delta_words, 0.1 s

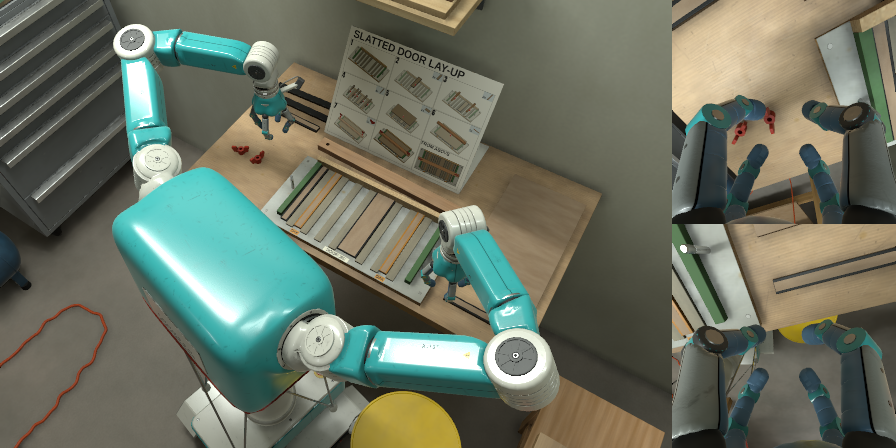R 203 1071 550, 1 100 -1, -3 -1 -100, 45, tips 0 -29 123, 29 0 123, 0 29 123, -29 0 123. L -191 1075 1006, 1 100 0, 97 -1 -25, 45, tips 0 29 123, 29 0 123, 0 -29 123, -29 0 123. Base. Camera 2005, -2 84 55, 100 3 0

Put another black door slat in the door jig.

R right 0 open 1t500500500i500500500m500500500r500500500 L right 8 down 11 away 52 cw 22 open 1t500500500i500500500m500500500r500500500 B500500500
